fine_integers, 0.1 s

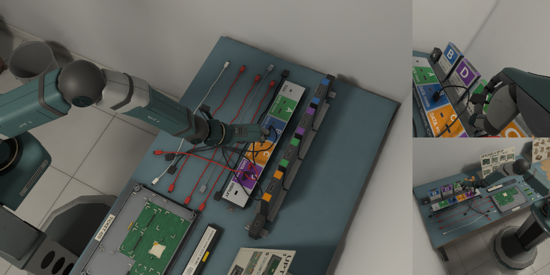R 493 -545 158, 25 -19 -95, 48 -83 29, 9, tips 18 30 106, 18 63 109, 7 45 64. Base. Camera -74 -805 1431, 35 28 -89, 50 -87 -7
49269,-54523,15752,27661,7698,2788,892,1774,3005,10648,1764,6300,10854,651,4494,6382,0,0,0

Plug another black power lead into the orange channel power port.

47652,-52648,15634,26895,9198,1227,0,1760,3394,10459,1886,5709,10578,653,4492,6392,2,0,2
